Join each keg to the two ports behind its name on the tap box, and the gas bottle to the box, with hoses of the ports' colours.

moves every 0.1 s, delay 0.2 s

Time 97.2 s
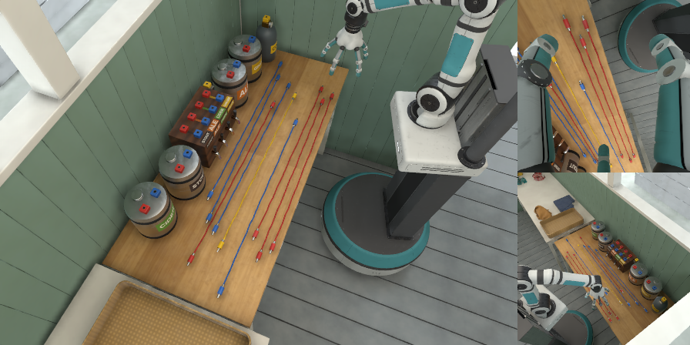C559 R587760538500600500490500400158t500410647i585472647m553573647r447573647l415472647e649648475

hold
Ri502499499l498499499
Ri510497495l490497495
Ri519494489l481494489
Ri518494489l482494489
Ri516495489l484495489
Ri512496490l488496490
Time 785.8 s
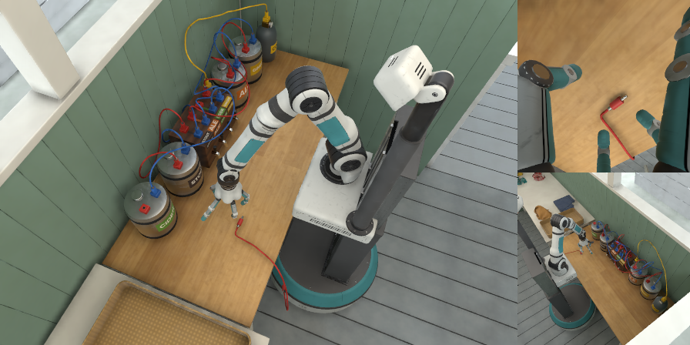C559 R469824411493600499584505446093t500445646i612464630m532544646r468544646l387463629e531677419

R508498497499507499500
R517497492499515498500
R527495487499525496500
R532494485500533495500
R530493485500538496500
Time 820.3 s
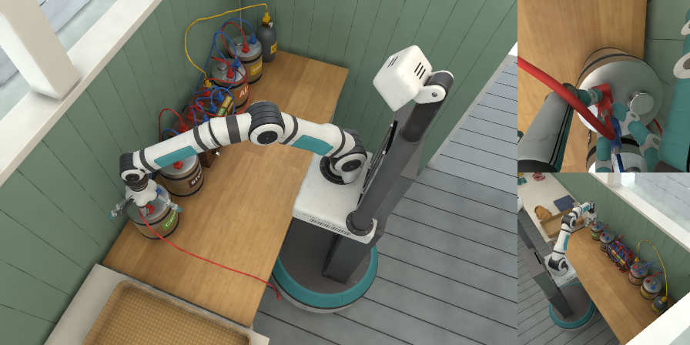C559 R400791393490600499485500599017t500484647i613463629m510514647r490513647l387463629e503701412

Rt500517490i497501503m490486491r510487491l502501502
Rt500530478i495502504m483476480r517477480l505502504
Rt500536469i494502505m479471472r521471473l506502505
Rt500535470i494502505m479471473l506502505
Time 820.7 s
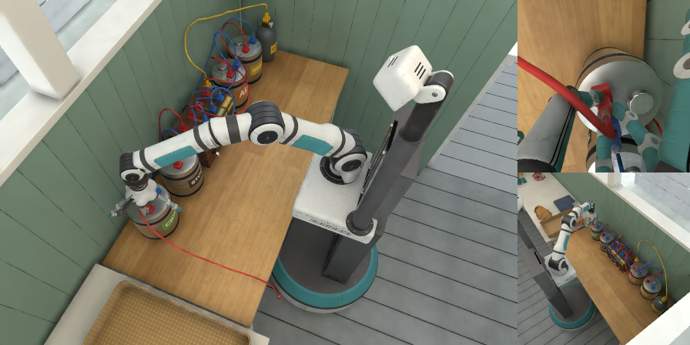C559 R400791393490600499485500599013t500486646i612464630m509512647r491512647l388464630e503702412

Ri494502505l506502505
Ri494502505l506502505
Ri494502504l506502504
Ri494502504l506502504
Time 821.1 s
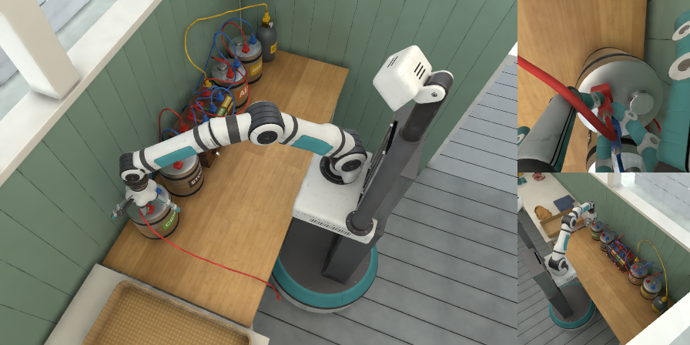C559 R400791393490600499485500599011t500488646i604466636m508512647r492511646l395466636e503702412

Ri493502504l507502504
R501497500i493502504l507502504
Ri493502504l507502504
Ri494502503l506502503
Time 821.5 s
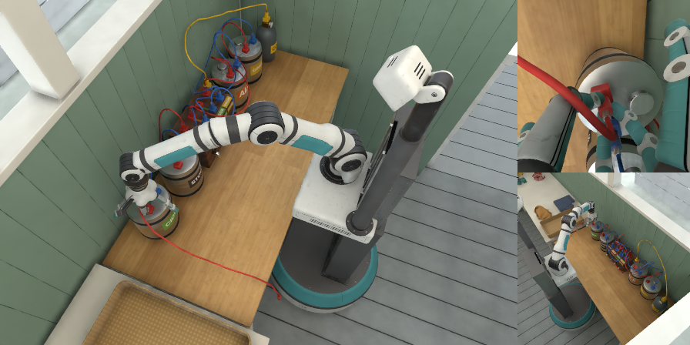C559 R400791393491600499485500599011t500488646i597468641m508512647r492511646l403469641e503702412

hold
hold
Ri498501501l502501501
hold
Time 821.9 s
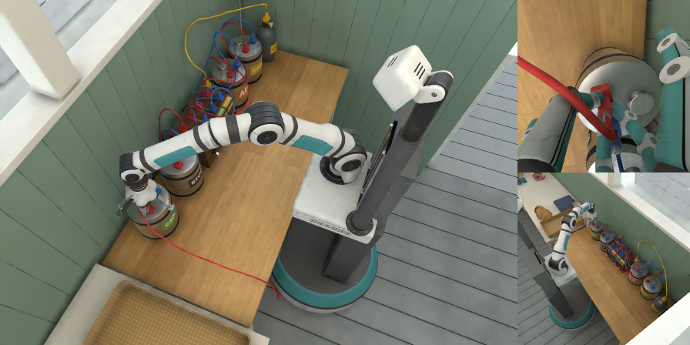C559 R400791393491600499485500599011t500488646i591470644m508512647r492511646l409470644e503702412

Ri493502502l506502501
Ri487504504l512504504
Ri478507507l522507507
Ri478507505l523507506
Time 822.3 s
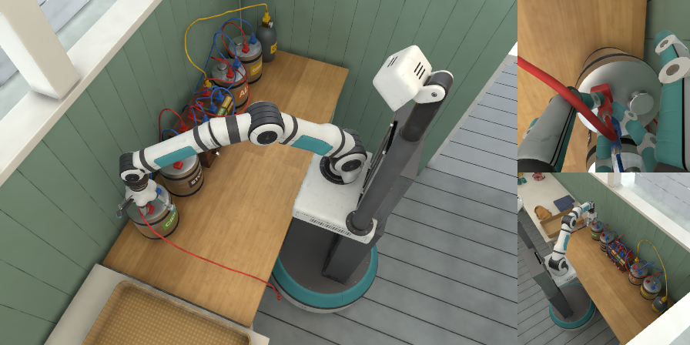C559 R400791393491600499485500599011t500488646i588471645m508512647r492511646l412472645e503702412

Ri477507504l523507504
Ri478507502l521507502
Ri482506500l517505500
Ri487505499l513504499
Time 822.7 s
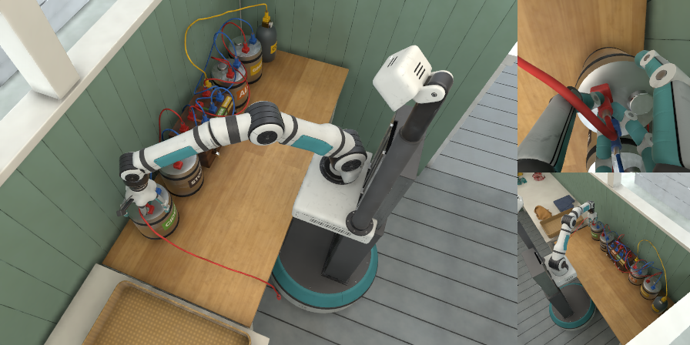C559 R400791393491600499485500599011t500488646i561480652m508512647r492511646l439480652e503702412

hold
hold
hold
hold
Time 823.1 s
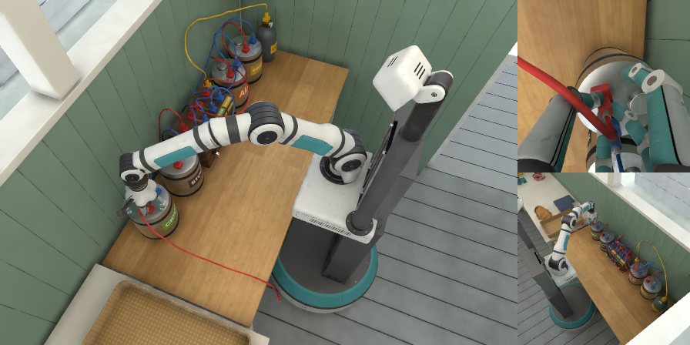C559 R400791393491600499485500599011t500488646i546485651m508512647r492511646l454485651e503702412

hold
hold
hold
hold
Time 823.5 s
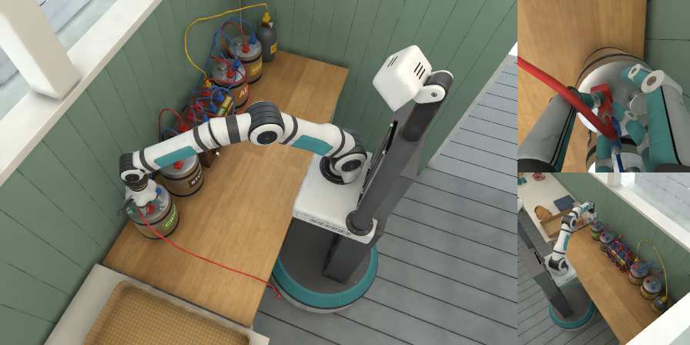C559 R400791393491600499485500599011t500488646i545486651m508512647r492511646l454485651e503702412

hold
R502488500
R502476500
R502458500
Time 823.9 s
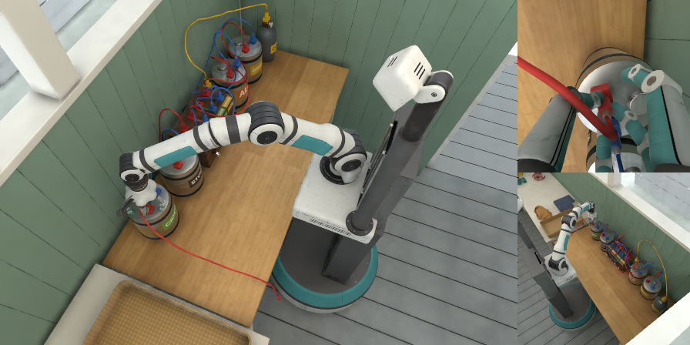C559 R400791393491600499485500599011t500488646i545486651m508512647r492511646l454485651e503702412

R505448503
R519445511500501499500
R537451521500503498500
R551459530500504497500
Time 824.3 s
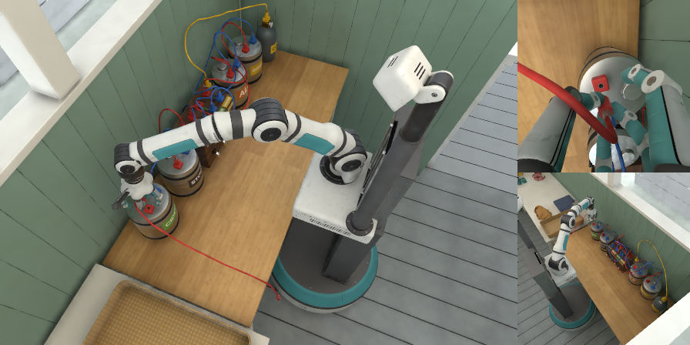C559 R400776393490599499485500599011t500488646i545486651m508512647r492511646l454485651e506698413

R558468536500505497500
R559475542500506497500
R556479547500508496500
R550482554500511496500
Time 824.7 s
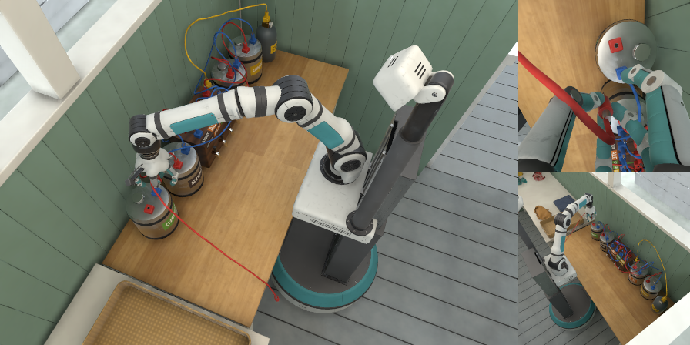C559 R422757406493600499491500600011t500488646i545486651m508512647r492511646l454485651e530678420

R543484560500513497500
R535487566500515498500
R529490570500516499500
R522493573501517500500
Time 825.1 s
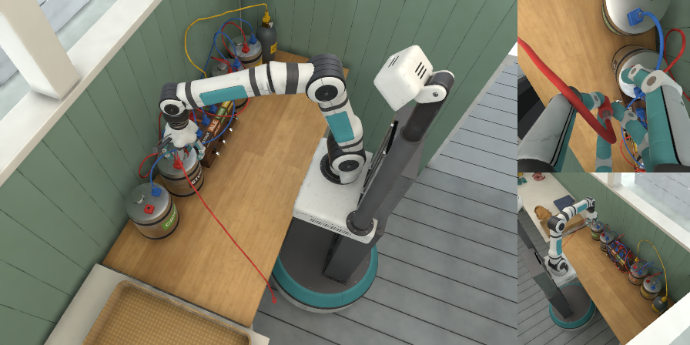C559 R442749429496600500507501600011t500488646i545486651m508512647r492511646l454485651e546671427

R516495575501517501500
R508498576501517501500
R502501576501516502500
R495505575502515503500
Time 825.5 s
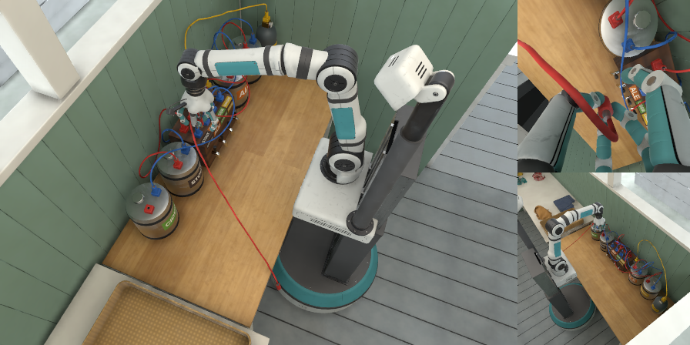C559 R450747456496600500528501596011t500488646i545486651m508512647r492511646l454485651e550670431

R490509574503514504500
R483513572503512504500
R478516569503510504500
R475519563503508504500
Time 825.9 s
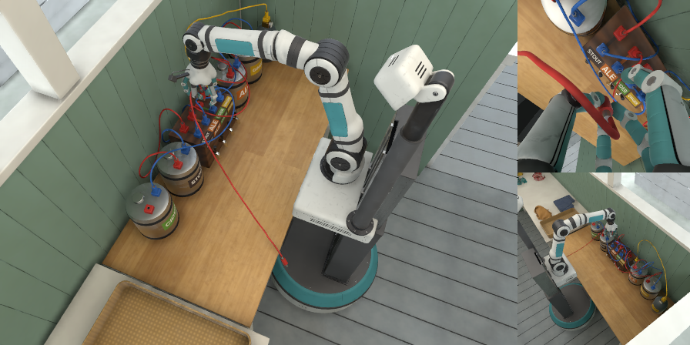C559 R448749487492600503549501587011t500488646i545486651m508512647r492511646l454485651e543673440

R476523555503506504500
R484530536502504503500
R492535518501502502500
R498532505
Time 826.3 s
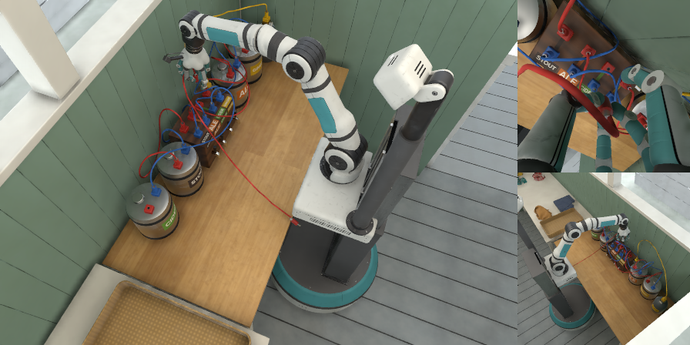C559 R438757514488599508559501581011t500488646i545486651m508512647r492511646l454485651e530683453

R500525500
R501513499
hold
hold
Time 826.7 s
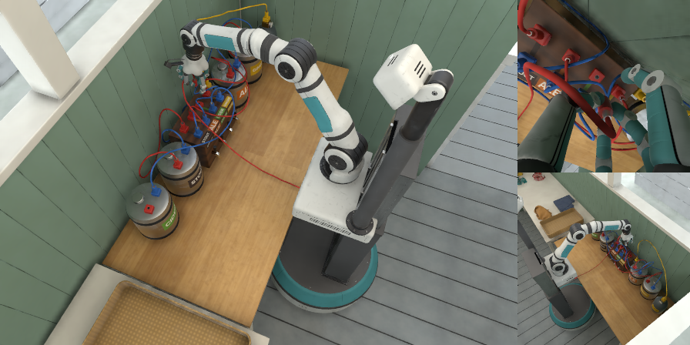C559 R436770519487599509560501580011t500488646i545486651m508512647r492511646l454485651e527686457

R501499500
hold
hold
R501500500
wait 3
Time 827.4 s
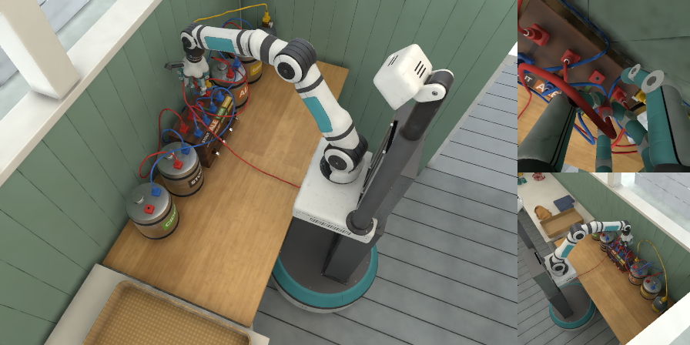C559 R436772519487599509560501580011t500488646i545486651m508512647r492511646l454485651e526687457

R497506500
R493513501501500499500
R490519502502500498500
R490520503502500498500
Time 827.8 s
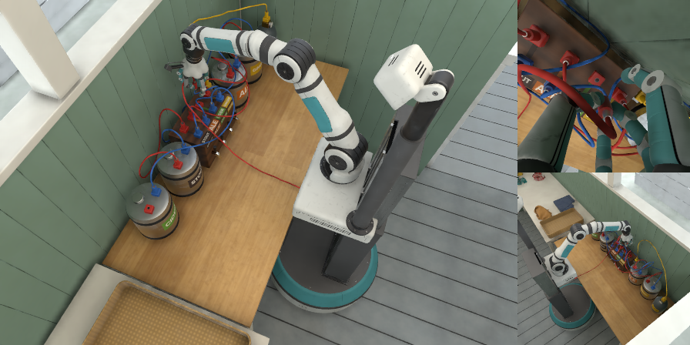C559 R435774519487599509560501580011t500488646i545486651m508512647r492511646l454485651e526687457

R495522502
R500521500
R503520499
R503518499
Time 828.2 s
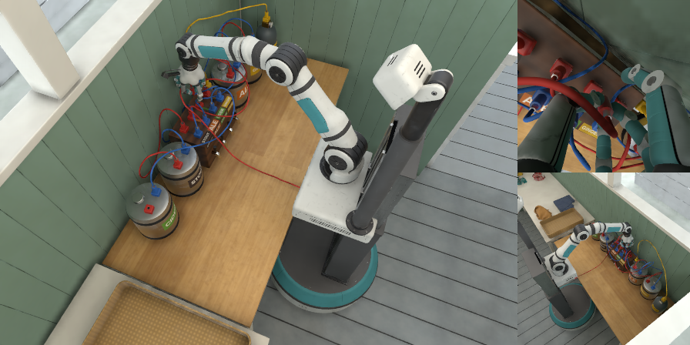C559 R431783520490599511560498580011t500488646i545486651m508512647r492511646l454485651e520692459

R505513499
R508507498
R510502497
R510500496
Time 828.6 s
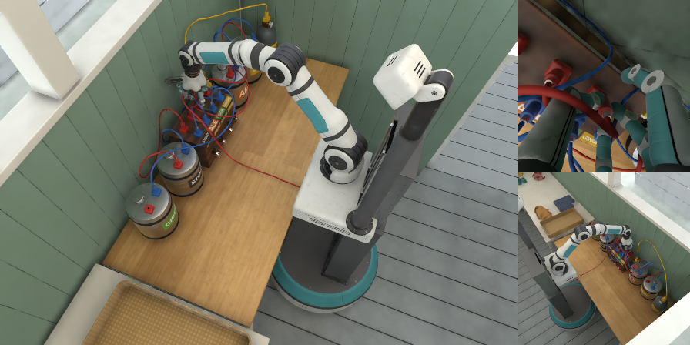C559 R433790519489599511560498580011t500488646i545486651m508512647r492511646l454485651e520693460

R506499497
hold
hold
hold
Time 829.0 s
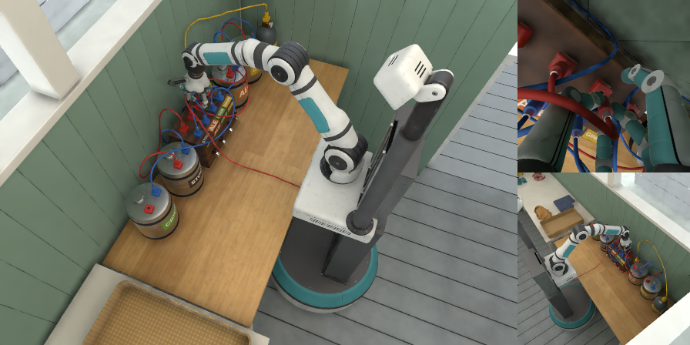C559 R435790518489599511560498580011t500488646i545486651m508512647r492511646l454485651e522691459

hold
hold
hold
hold
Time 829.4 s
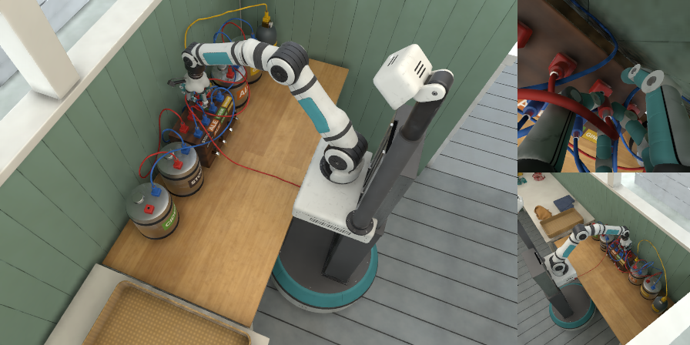C559 R435790518489599511560498580011t500488646i545486651m508512647r492511646l454485651e522691459

hold
hold
R502500500500503499500
R502502500500504499500
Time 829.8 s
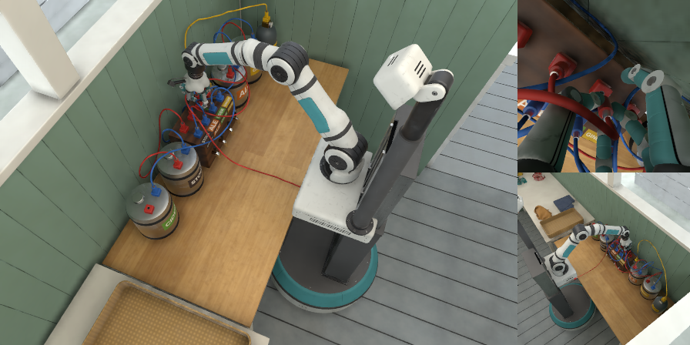C559 R435790518489599511560498580011t500488646i545486651m508512647r492511646l454485651e522691459

R502505500501503500500
R502507501
R501506500
R501505500
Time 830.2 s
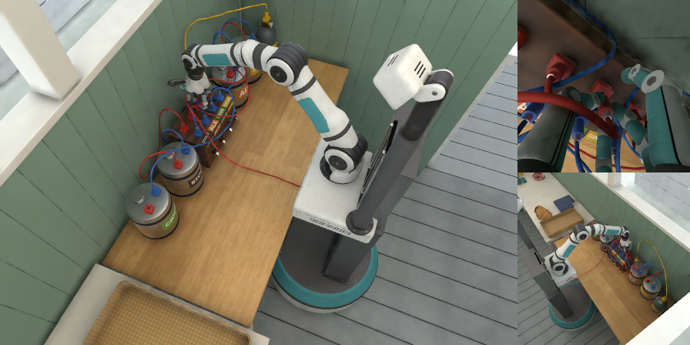C559 R436792518490599512563497577011t500488646i545486651m508512647r492511646l454485651e521692459

R501504500
R502504500
R502504500
hold
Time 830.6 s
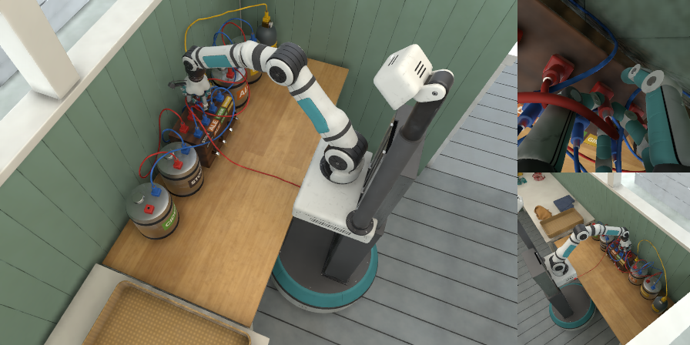C559 R436794518490599512563497577011t500488645i545486651m508512647r492511646l454485651e520692459

hold
R501510500
R501516500
R501520500
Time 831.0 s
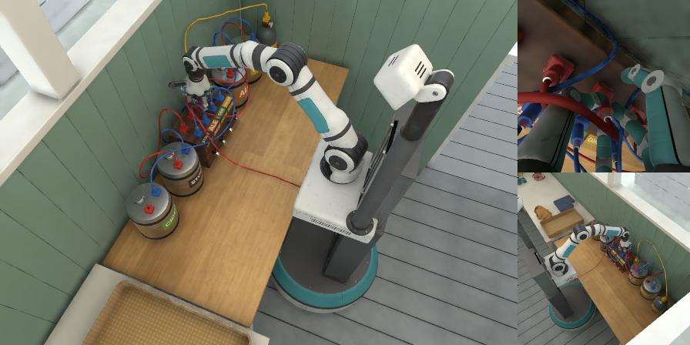C559 R436794518490599512563497577011t500488645i545486651m508512647r492512646l454485651e520692459

R502522500
R502521500499500499500
hold
R501514500
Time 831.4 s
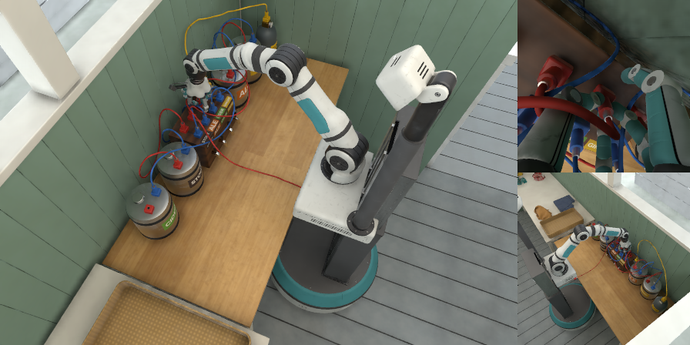C559 R436797518490599513563497577011t500488645i545486651m509511647r492511645l454485651e519693460

R501510500
R501506500
R501502500
hold
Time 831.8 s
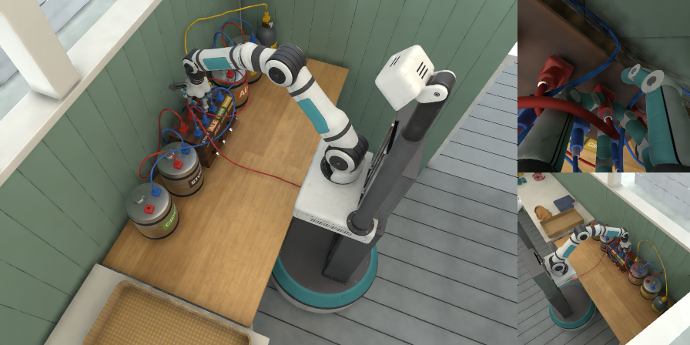C559 R436797518490599512563497577011t500488645i545486651m509512647r492511646l454485651e519694460

R502502500
hold
hold
Rt500506492i492502497m500501497r499501497l508503497
Rt500487497m506508500r494508500
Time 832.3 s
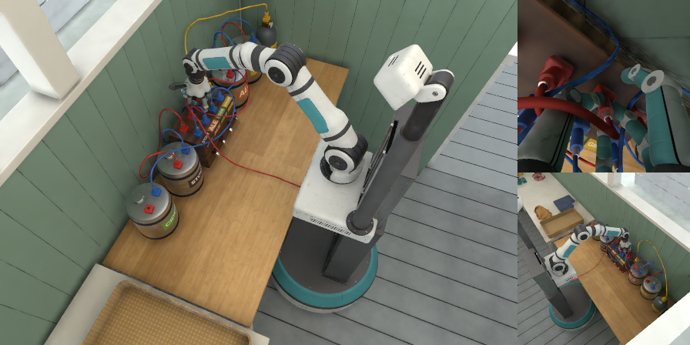C559 R436797518490599512563497577011t500488645i545486651m509512647r492511646l454485651e520693460

Rt500487497i492502497l508503497
Rt500487496i495501498m506508499r494508499l505502497
Rt500480501i497501498m506509500r494508499
Rt500486504m507510501r492510501
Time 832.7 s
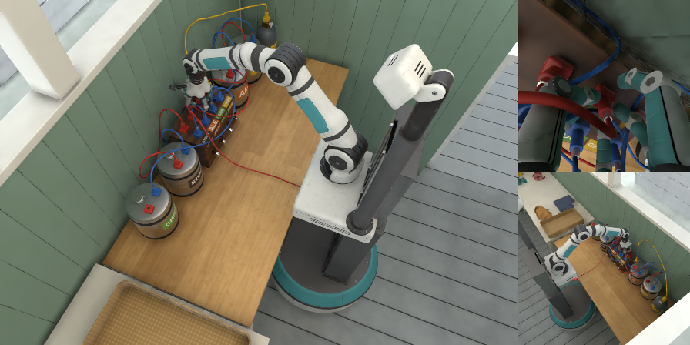C559 R436797518491599512563497577026t500478642i537488648m513517646r489516644l462488648e520693460

Rt500491506m507510502r491512504
Rr494509503
Rr497505502
R500499499m501502500
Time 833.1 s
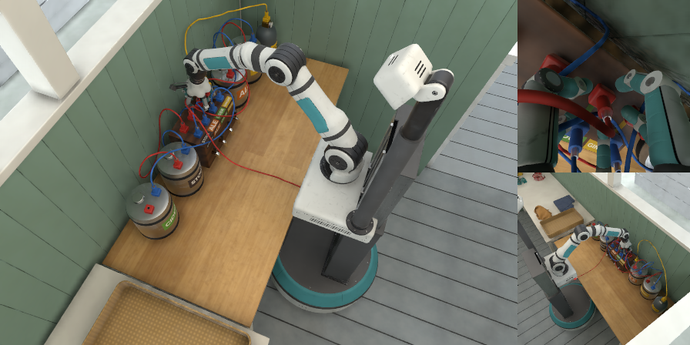C559 R436797519490599512563497577054t500465646i535489646m521528647r480528646l465489646e520693460

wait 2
R500486499
R500470499
R500456499
R501450499
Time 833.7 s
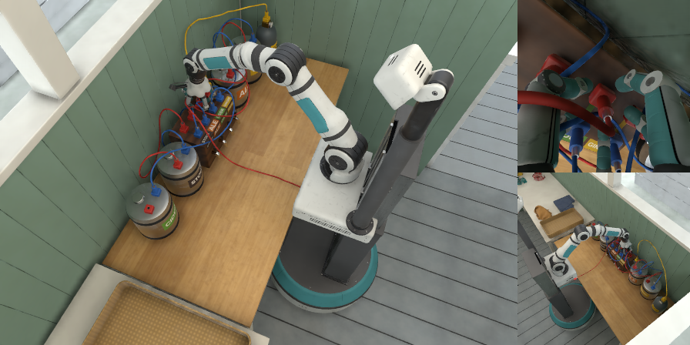C559 R436794519490599511563497577056t500465646i535489646m522529647r479530647l465489646e521692459

R500449499
R500453500
R500470500
R501488500
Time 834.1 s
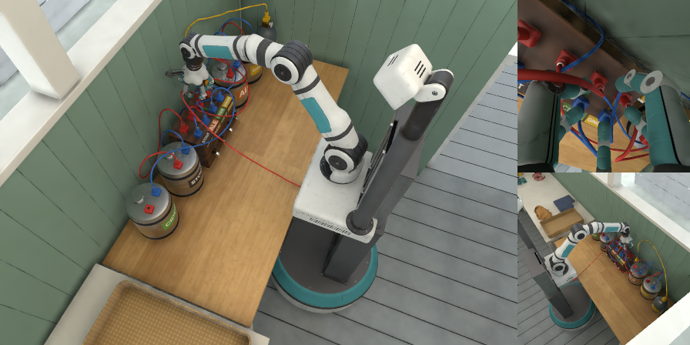C559 R436775518490599512563497577057t500464646i535489646m522529647r479530647l465489646e525687456

hold
hold
hold
hold
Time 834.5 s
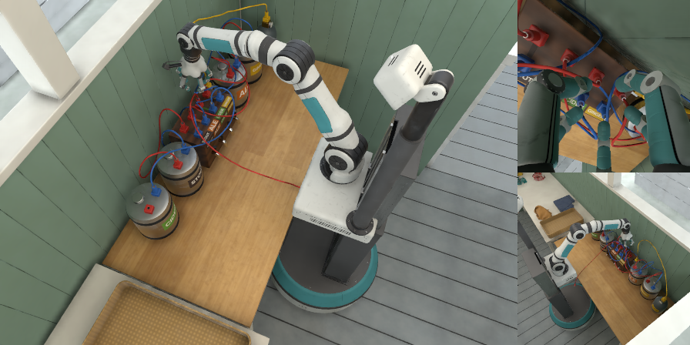C559 R436770518490599512563497577057t500464646i535489646m522529647r479530647l465489646e525687456

hold
hold
hold
hold
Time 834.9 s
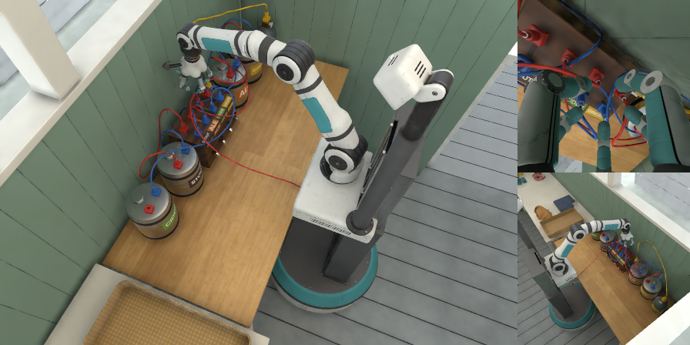C559 R436770518490599512563497577057t500464646i535489646m522529647r479530647l465489646e525687456

hold
hold
hold
hold
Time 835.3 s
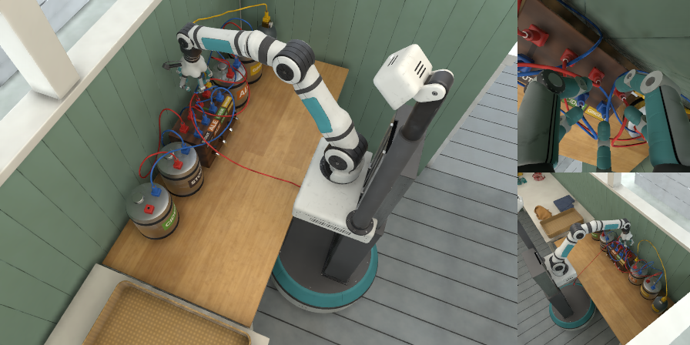C559 R436770518490599512563497577057t500464646i535489646m522529647r479530647l465489646e525687456

hold
hold
hold
hold
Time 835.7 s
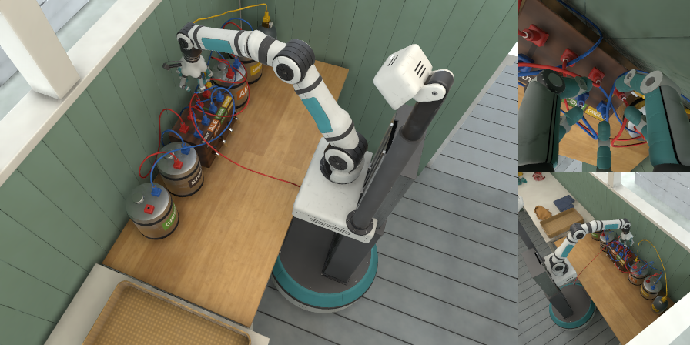C559 R436770518490599512563497577057t500464646i535489646m522529647r479530647l465489646e525687456

hold
hold
hold
hold
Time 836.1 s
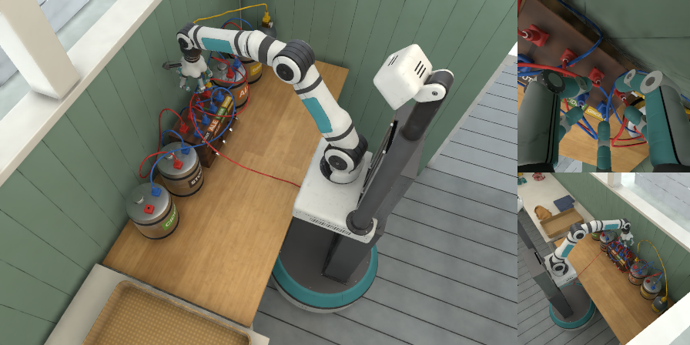C559 R436770518490599512563497577057t500464646i535489646m522529647r479530647l465489646e525687456

hold
hold
hold
hold
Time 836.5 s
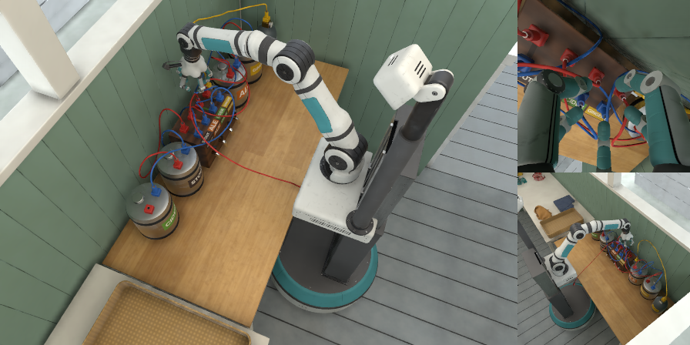C559 R436770518490599512563497577057t500464646i535489646m522529647r479530647l465489646e525687456

hold
hold
hold
R502490500t500501500i532490504m499499500r501498500l468489504
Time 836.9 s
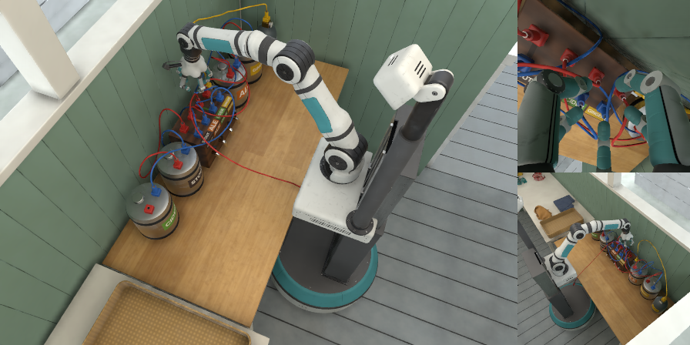C559 R436770518490599512563497577057t500464646i535489646m522529647r479530647l465489646e525687456

R503481499500499500500t500504500i578475483m497496500r503496500l422475483
R511471494499496499500t500508500m495493500r505493500l427476481
R522467487498490498500t500510500m493491500r506491500
R539472476498479496500t500504500m498498500r501498500
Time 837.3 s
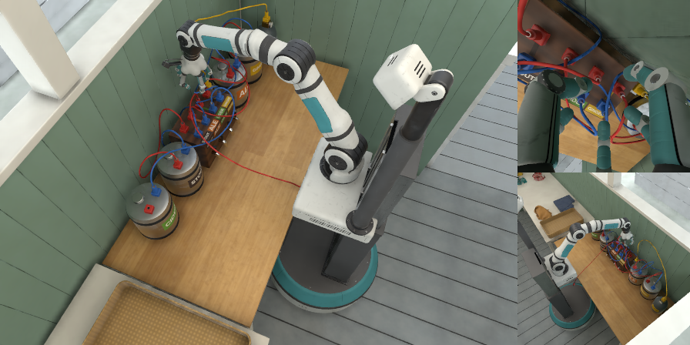C559 R436766518490599512563497578054t500465646i564479651m521528647r480529647l436479651e526686456

R553482467497468494500t500510496i505498496m494492496r506492496l497499497
R560490462495463492500t500522488i498500501m487483489r513482489l502501502
R561495461493463491500t500502501i501499499m498498501r502497501l499500499
R561500460493465490500t500495504m502503503r498503503
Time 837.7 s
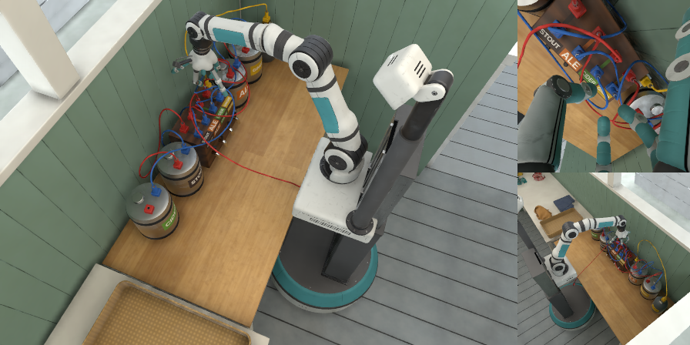C559 R454755507494600505532497595033t500477644i611464631m515520645r486520645l388464630e543674445

R561505458492468490500t500502500i499500500m498497500r502498500l501500500
R560512457491473491500t500496502i501500499m502503502r498503502l499499498
R557521457491477491500t500506498i499501501m497495498r503495498l499499499
R552532458492483491500t500494504i503500498m503504503r497504503l498499498
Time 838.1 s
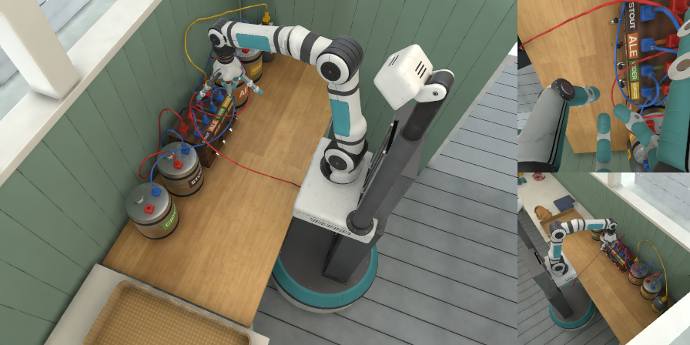C559 R476755491505600497488504599025t500480645i612463630m512517645r488517645l389464631e555669437

R545542459493491490500i501500499
R535552464495505489500m503504502r497504502l497499497
R524558470499517487500
R514555479503527486500t500499500
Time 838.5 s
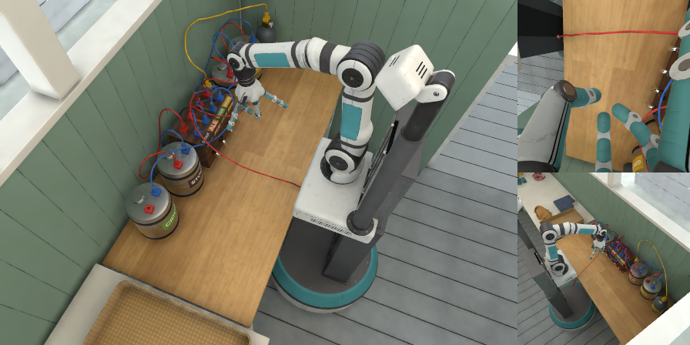C559 R500771471521597488466519592026t500478646i612464630m512517646r488517646l390464631e564667430

R507548486507533486500
R504539491510536487500
R502533493511536488500
R502530494512535488500
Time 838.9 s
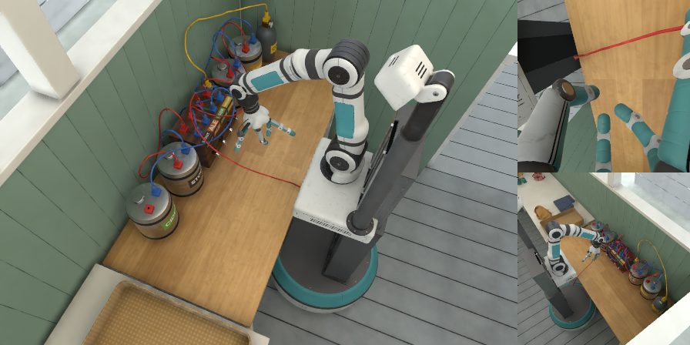C559 R505793462534592482510516598030t500477647i612464629m513518647r487518647l388463629e551670437

R501532494512532488500
R500541492509521492500
R498549490506509496500
R498545490
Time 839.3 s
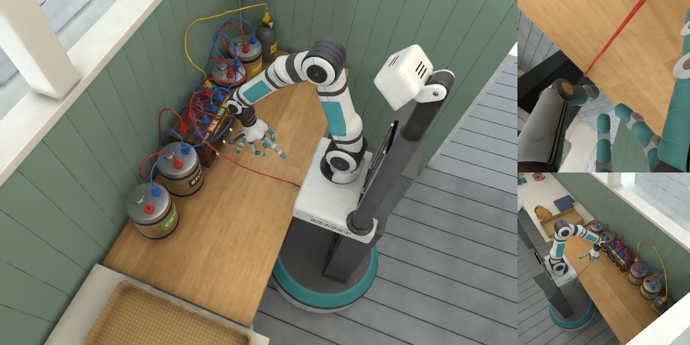C559 R506805460540589479552496585030t500477647i613464629m513518647r487519647l388463629e541674441

R498533493
R500517497
R501505499
hold
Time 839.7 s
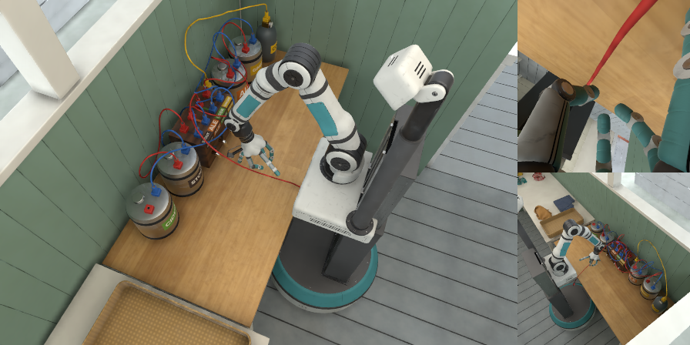C559 R505824456543588481559489580030t500477647i613464629m513518647r487519647l387463629e526682446

hold
R497500492500491500500
R494501484500482500500
R491501476500475500500
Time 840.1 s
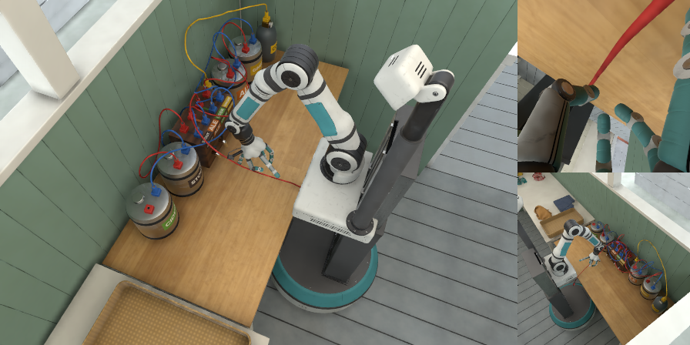C559 R505825455542589481558490581030t500477647i613464629m513518647r487519647l387463629e526682445

R490501473500472500500
R490502471500471500500
R490502472500472501500
R490502472500479501500
